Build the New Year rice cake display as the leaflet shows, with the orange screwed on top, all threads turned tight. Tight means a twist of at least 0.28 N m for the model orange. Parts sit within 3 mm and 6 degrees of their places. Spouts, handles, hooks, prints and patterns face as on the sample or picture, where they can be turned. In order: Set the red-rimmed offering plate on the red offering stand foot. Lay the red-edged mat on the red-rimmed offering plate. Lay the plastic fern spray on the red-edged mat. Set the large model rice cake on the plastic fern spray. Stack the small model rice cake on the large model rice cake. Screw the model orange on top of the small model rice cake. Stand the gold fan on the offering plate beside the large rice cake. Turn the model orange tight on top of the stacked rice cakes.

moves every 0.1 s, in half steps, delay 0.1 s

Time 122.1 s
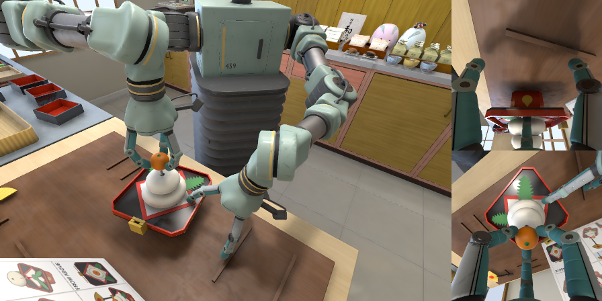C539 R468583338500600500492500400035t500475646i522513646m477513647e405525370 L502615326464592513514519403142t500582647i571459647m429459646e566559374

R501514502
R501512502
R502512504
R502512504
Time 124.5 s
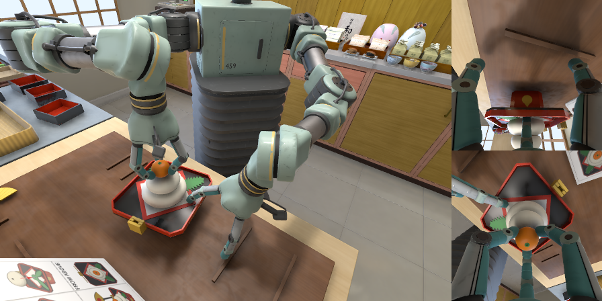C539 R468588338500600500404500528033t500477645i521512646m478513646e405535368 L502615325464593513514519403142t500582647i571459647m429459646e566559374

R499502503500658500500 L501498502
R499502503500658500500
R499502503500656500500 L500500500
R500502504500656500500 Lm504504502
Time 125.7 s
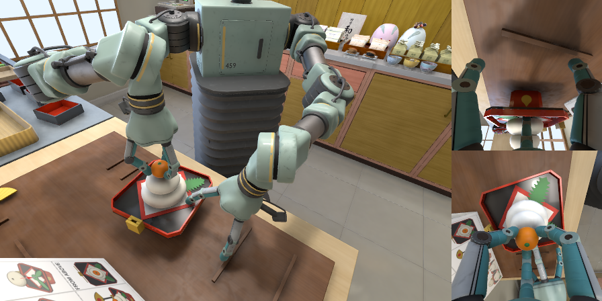C539 R467589338500600500597500524033t500477645i521512645m478513646e407551367 L501614324464592513514519403142t500582647i571459647m429459647e564558374

R503502505500644500500e504508498
R502502504500628500500e498492501
R502502504500596500500e499484498
R502500504502558499500 Lm504504502
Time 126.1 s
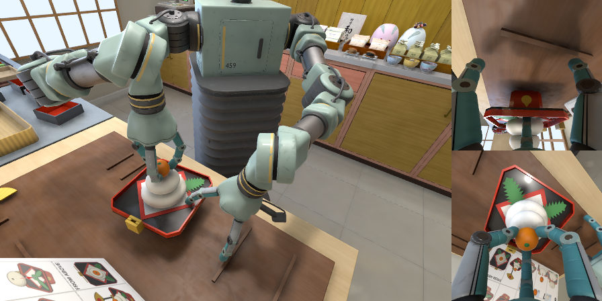C539 R467589338500600499586500448033t500477645i520513645m478513646e408553367 L501615324464592513514519403142t500582647i571459647m429459646e564558374

R502502504 Lm503504502
hold
hold
hold
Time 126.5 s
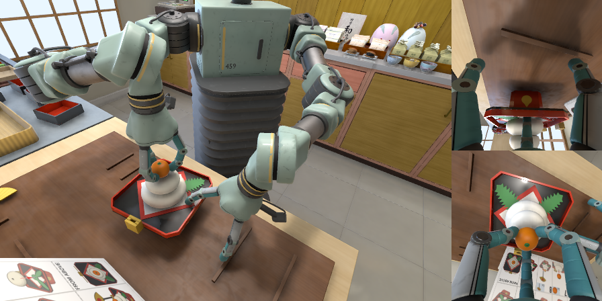C539 R467589338501600500575499434033t500477645i520513645m478512646e407551367 L501615324464593513514519403142t500582647i571459647m429460646e564559374

R502504504 Lm504503502
R502508504
R502512504 Lm505502503
R502514504
R502516504m540476469 L501500502
L500500500
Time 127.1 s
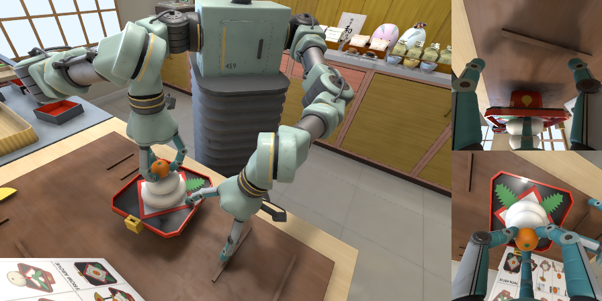C539 R467589338501600500575499434033t500477645i520513645m477512646e407551367 L501614324464593513514519403142t500582647i571459647m428460647e564559374

L499500498m505502502
Rt500532481i462477470m540477469 L499500498
L499500498
L499500498m504503501
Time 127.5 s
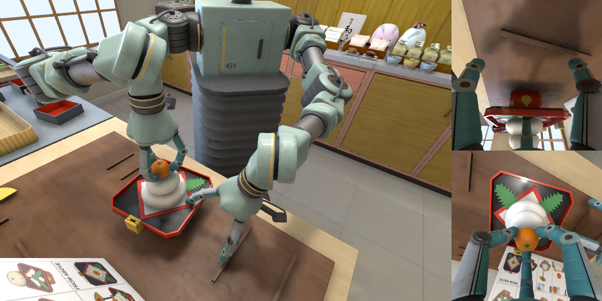C539 R467589338501600499575499434032t500477645i520513645m478512645e407551367 L501614324464592513514519403142t500582647i571459647m429459647e563558374

L497500499
L497500499
L498500496m503504501
hold
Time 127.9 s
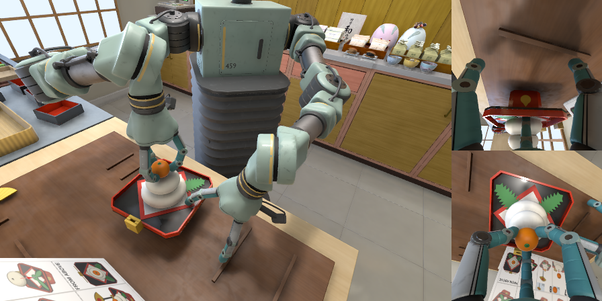C539 R467589338501600499575499433032t500477645i520512645m478512645e407551367 L501614323464592513514519403142t500582647i571459647m430458647e561558374

L498500496m502505502
hold
Lm502506502
hold
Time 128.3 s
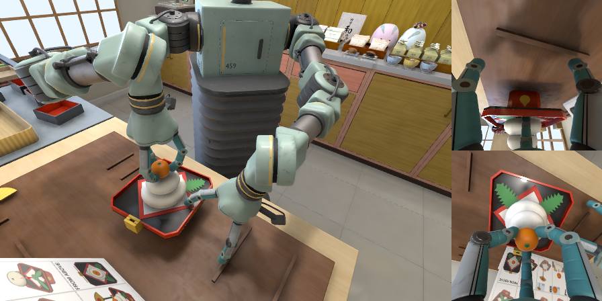C539 R467589338501600499575499433032t500477645i520512645m478512645e407551367 L500615323464592513514519403142t500582647i571459647m430458647e560558374

Lm501506502
hold
hold
L503486507
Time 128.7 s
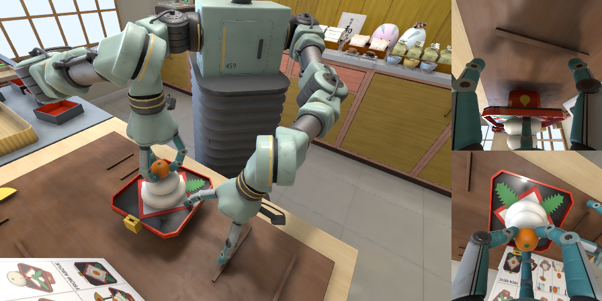C539 R467589338501600499575499433032t500477645i520512645m478512645e407551368 L500614323464592513514519403142t500582647i571459647m429459647e560558374

L508476518m502505501
L517474545
L523480573499498498500m500500499
L512490598m498496499
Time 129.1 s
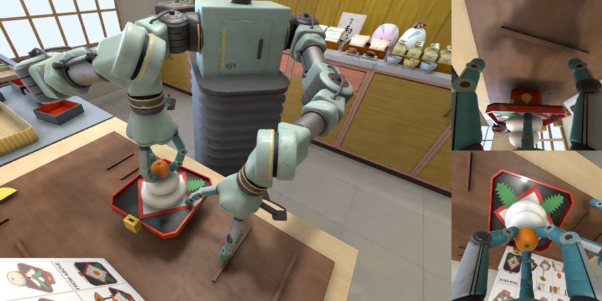C539 R467589338501600499575499433032t500477645i520512645m478512645e407551368 L501612325465593512514518403142t500582647i571459647m431463648e564557374

L492498607e566540514
L476508595e530542513
L470514573
L480518542
